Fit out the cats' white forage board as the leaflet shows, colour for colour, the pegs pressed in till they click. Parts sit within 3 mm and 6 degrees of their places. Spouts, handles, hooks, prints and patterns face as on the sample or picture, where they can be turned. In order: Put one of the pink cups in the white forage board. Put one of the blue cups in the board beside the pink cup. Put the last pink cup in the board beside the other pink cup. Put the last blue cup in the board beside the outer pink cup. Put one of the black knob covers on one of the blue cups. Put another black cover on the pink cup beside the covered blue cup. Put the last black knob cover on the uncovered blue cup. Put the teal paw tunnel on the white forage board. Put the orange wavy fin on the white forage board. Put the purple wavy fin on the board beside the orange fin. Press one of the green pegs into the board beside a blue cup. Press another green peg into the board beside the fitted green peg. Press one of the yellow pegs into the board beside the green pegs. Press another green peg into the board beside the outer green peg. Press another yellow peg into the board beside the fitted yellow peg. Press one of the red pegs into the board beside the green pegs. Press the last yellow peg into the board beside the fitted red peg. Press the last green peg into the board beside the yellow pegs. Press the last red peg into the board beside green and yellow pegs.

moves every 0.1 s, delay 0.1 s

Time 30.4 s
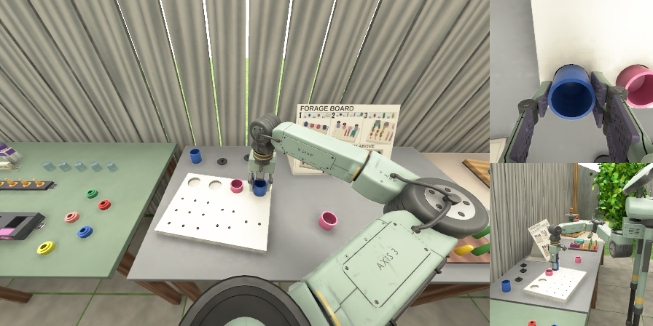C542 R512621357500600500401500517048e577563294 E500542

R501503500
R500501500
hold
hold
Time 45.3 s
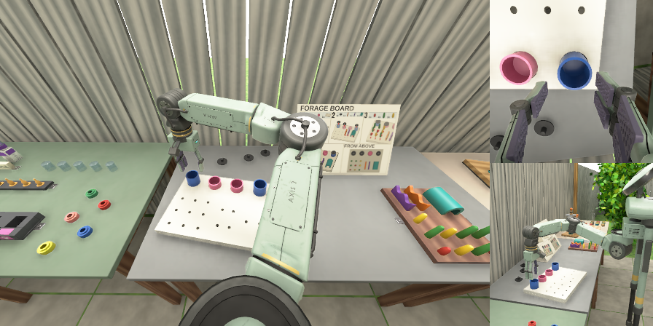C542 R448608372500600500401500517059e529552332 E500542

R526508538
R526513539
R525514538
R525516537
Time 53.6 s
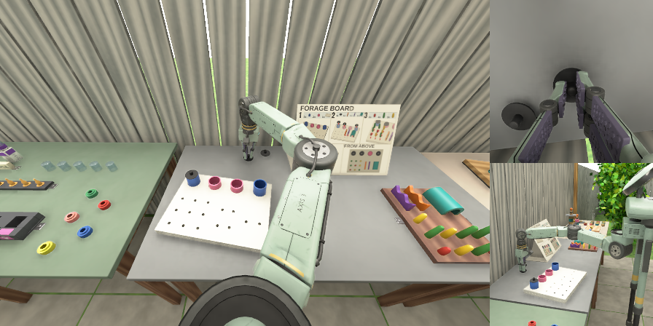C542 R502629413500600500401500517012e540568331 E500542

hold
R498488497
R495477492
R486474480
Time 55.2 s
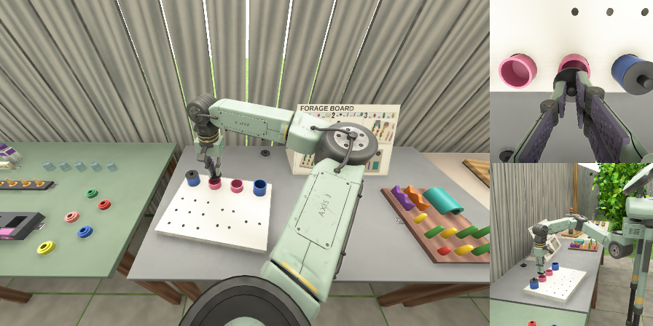C542 R469612366500600501401500517011e548553323 E500542

hold
hold
R501502501
R502505501
R501508500
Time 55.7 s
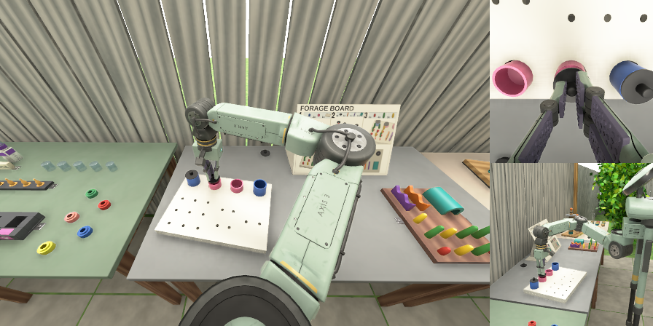C542 R468614365500600500401500517011e548554323 E500542

R500509500500500500515e500500500
R500506500
R500502500
hold
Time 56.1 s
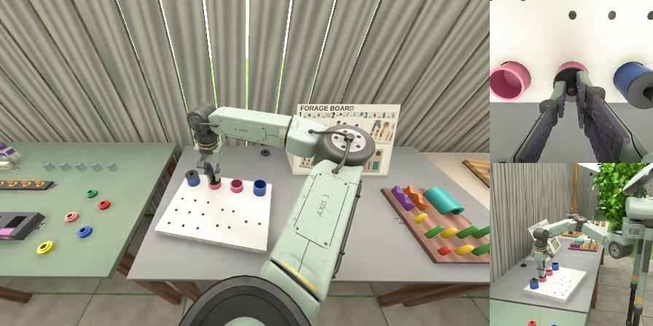C542 R468617365500600500401500517015e548554323 E500542

hold
hold
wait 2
R502489501
R505479505500500500508
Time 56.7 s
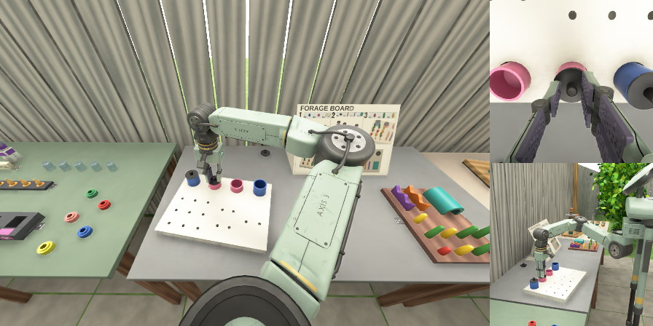C542 R468617365500600500401500517026e548554323 E500542

R517482517
R528491529
R534498535
R535503536
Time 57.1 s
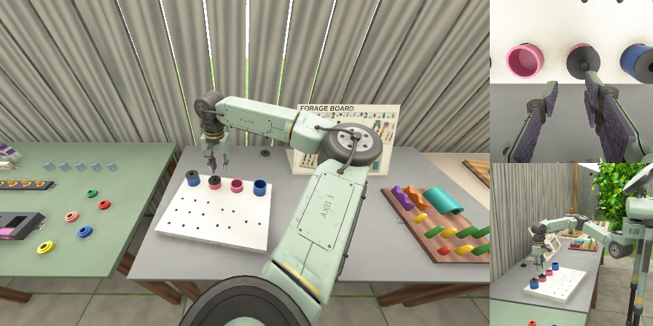C542 R475610372500600500401500517034e550553321 E500542

R536505536
R535506535
R534507535
R535506536
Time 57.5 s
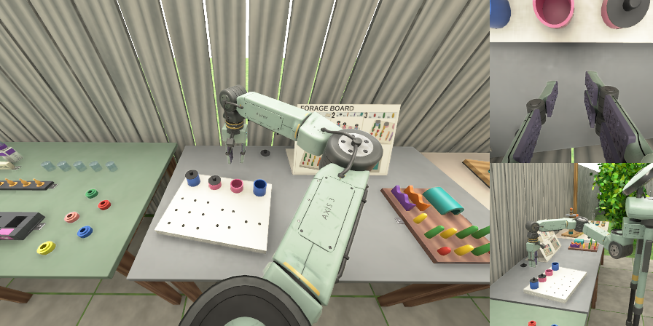C542 R490612388500600499401500517034e551556321 E500542

R535506536
R535506536
R536506537
R535507536
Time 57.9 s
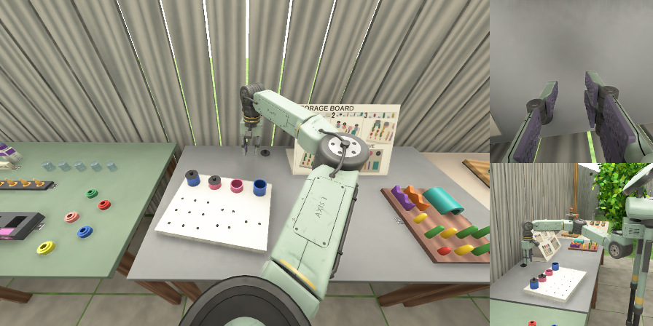C542 R506614404499600499401500517034e548560325 E500542

R533509534
R529511531
R520514522
R512516514
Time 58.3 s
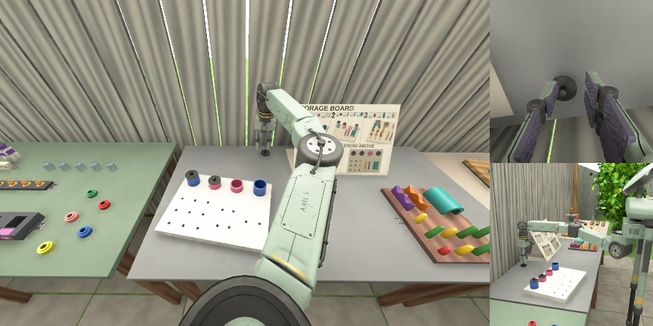C542 R520618418499600499401500517034e539564331 E500542

R506510507
hold
hold
R499508502
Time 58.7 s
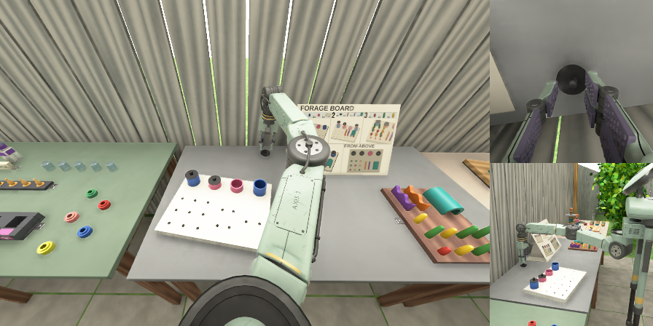C542 R524622422500600500401500517034e536567333 E500542

R498516503
R498516502
R500509500500500500466
R501505499
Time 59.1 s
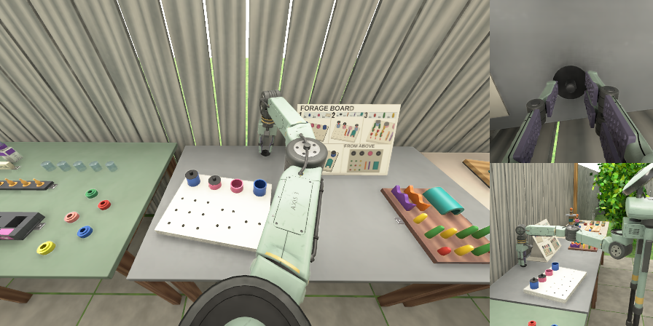C542 R523627423500600500401500517034e535569333 E500542

R500503500
hold
hold
hold
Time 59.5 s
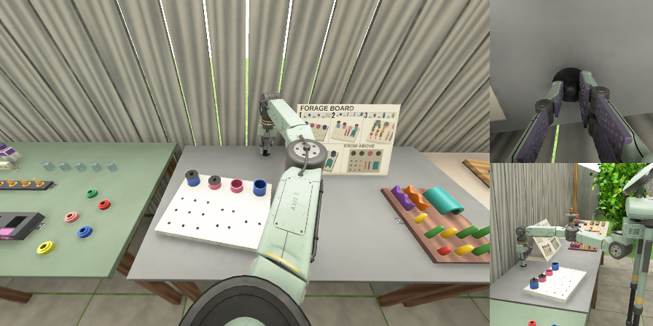C542 R523629423500600500401500516016e535570333 E500542

hold
hold
hold
R500489497
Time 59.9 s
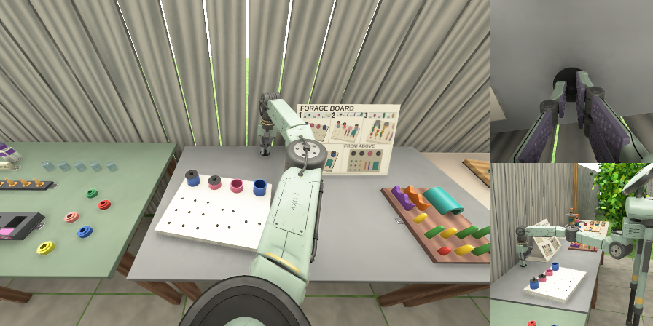C542 R523629423500600500401500516011e535570333 E500542

R499478492
R496474478
R493477464
R493481456
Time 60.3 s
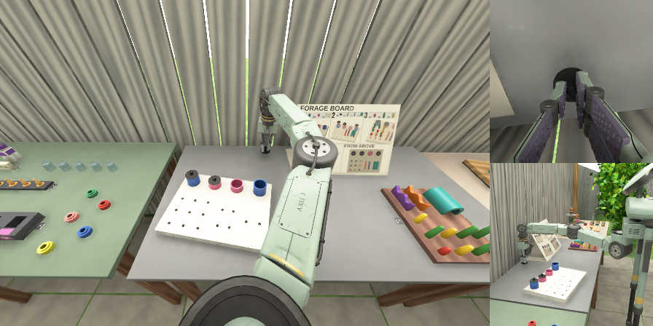C542 R522621418500600500401500517011e542565330 E500542

R492484452
R491487453
R491488452
R491487451
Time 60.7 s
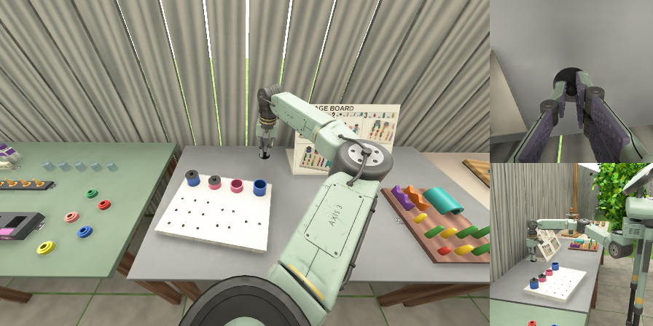C542 R519614398501600501401500516011e558559317 E500542

R491487452
R490488452
R491488452
R491491453
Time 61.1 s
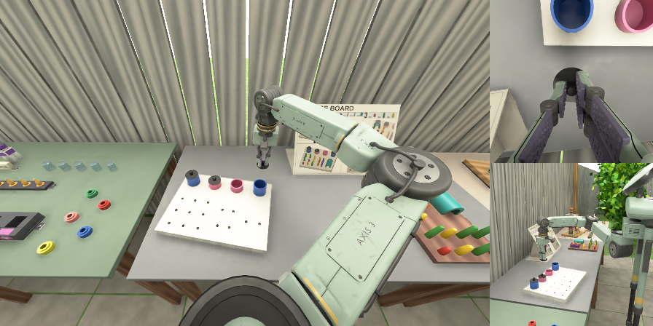C542 R515609377500600501401500517011e568554304 E500542

R492496457
R494504470
R497511484
R498509493
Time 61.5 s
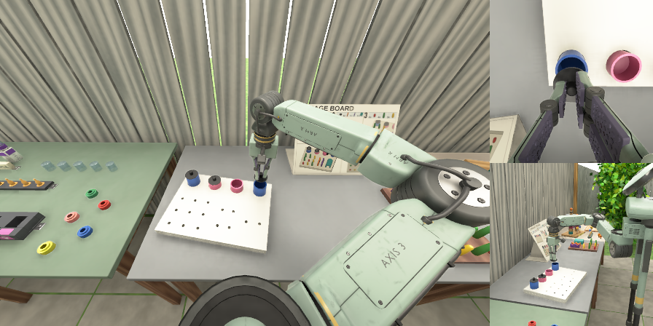C542 R512607359500600501401500516011e574552294 E500542

hold
hold
hold
R501503500
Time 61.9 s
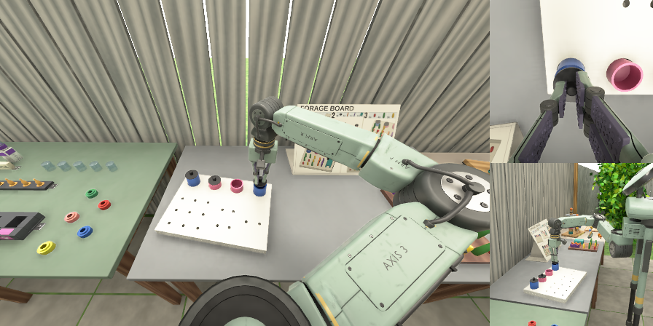C542 R512609357500600500401500517011e575553293 E500542

R502505500
R501508500
R500510500500500500515
R500507500
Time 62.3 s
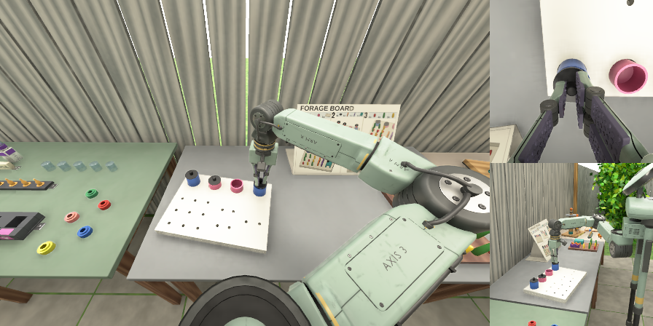C542 R512612357500600500401500517011e576555293 E500542

hold
hold
hold
hold
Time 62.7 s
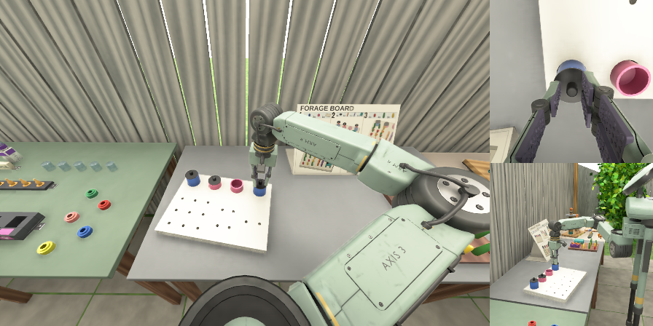C542 R512613357500600500401500516026e576555293 E500542

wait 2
R500490500
R503481500500499500540e499488495
R514477497500498500540
R526477494500497500540
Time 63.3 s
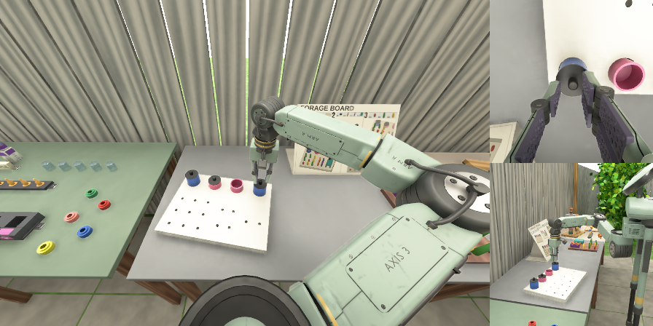C542 R514608357500600500401500515030e576553292 E500542

R531481493500497500540
R531487493500497500500
R525491495500498500500
R518493496500498500500
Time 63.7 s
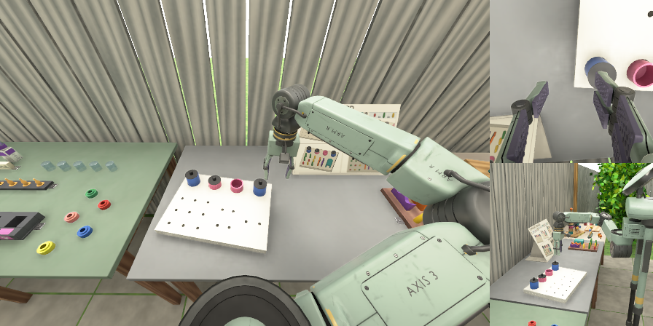C542 R527600354500600500401500511062e579551283 E500542

R509496498
hold
hold
hold
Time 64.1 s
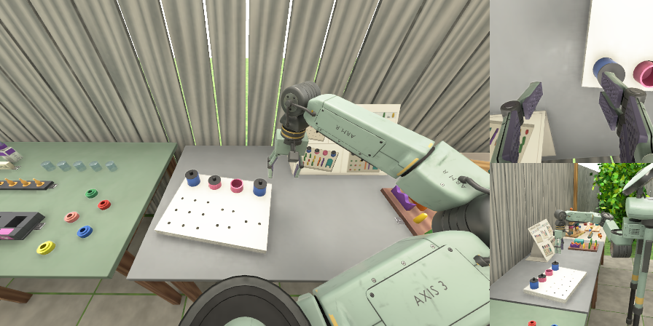C542 R530599354500600501400499510073e581551280 E500542

B500499500
B500495500
R501500500 B499491500
B499487500
B499484500
